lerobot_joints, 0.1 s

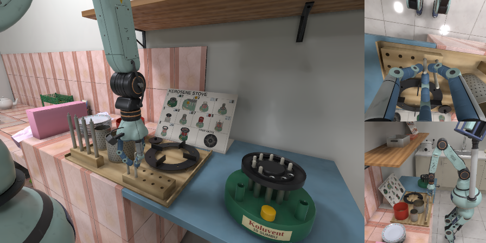R joints -1 28 137 0 9 -66, 314 8 99, 0 0 -100, 39 92 0, 12, tips 0 -14 147, 12 7 147, -12 7 147. Torso joints 288. Base. Camera -50 -365 406, 83 45 -32, 48 -88 1
{"j1.pos": -1.3, "j2.pos": 27.5, "j3.pos": 136.5, "j4.pos": 0.3, "j5.pos": 8.7, "j6.pos": -66.4, "grip.pos": 8, "thumb_x.pos": 0.0, "thumb_y.pos": -13.8, "thumb_z.pos": 146.6, "index_x.pos": 12.2, "index_y.pos": 7.3, "index_z.pos": 146.8, "middle_x.pos": -12.0, "middle_y.pos": 7.0, "middle_z.pos": 147.0, "t1.pos": 287.8, "forward.pos": 0.0, "left.pos": 0.0, "turn_left.pos": 0.0}

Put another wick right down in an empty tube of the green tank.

{"j1.pos": -1.3, "j2.pos": 27.8, "j3.pos": 136.5, "j4.pos": 0.3, "j5.pos": 8.2, "j6.pos": -66.4, "grip.pos": 5, "thumb_x.pos": 0.0, "thumb_y.pos": -12.8, "thumb_z.pos": 145.6, "index_x.pos": 10.2, "index_y.pos": 6.3, "index_z.pos": 145.8, "middle_x.pos": -10.0, "middle_y.pos": 6.0, "middle_z.pos": 146.0, "t1.pos": 287.8, "forward.pos": -0.1, "left.pos": 0.2, "turn_left.pos": 0.0}
